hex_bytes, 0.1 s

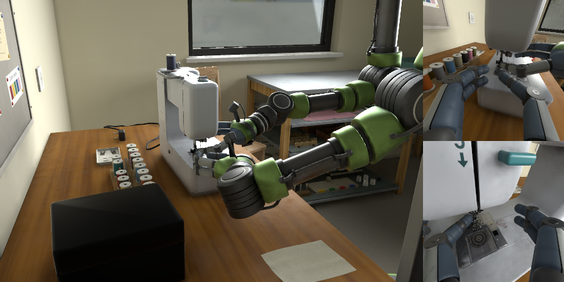R -26 327 908, -95 31 8, 3 -18 98, 73, tips 0 -46 145, 12 44 147, -12 44 146. L -15 327 794, -57 11 82, 82 0 57, 16, tips 0 17 145, 12 -16 146, -12 -16 146. Base. Camera 433, 0 34 94, 100 0 0

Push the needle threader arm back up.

8057F88147EC7F98106C2800800800800800800800800800800800800800800800DEC800800800800800800800800800800800800
